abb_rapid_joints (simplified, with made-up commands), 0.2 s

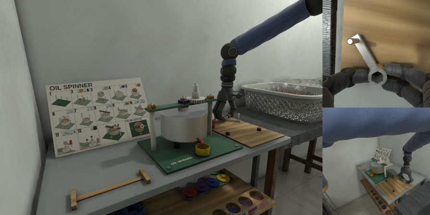R joints 96 54 -123 96 -59 1 58, 739 -454 16, 1 3 -100, 29 96 3, 22, tips 0 -22 157, 15 23 159, -15 21 159. Torso joints 747. Base. Camera 348 505 353, 65 -72 -25, -75 -66 -4
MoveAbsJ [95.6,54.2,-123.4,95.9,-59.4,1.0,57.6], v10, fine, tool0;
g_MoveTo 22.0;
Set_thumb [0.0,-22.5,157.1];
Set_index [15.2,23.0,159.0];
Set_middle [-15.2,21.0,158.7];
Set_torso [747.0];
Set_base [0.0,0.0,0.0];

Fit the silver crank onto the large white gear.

MoveAbsJ [95.6,54.3,-123.4,96.0,-59.4,1.0,57.6], v10, fine, tool0;
g_MoveTo 7.0;
Set_thumb [0.0,-18.8,155.4];
Set_index [15.2,18.0,157.9];
Set_middle [-15.2,18.8,157.4];
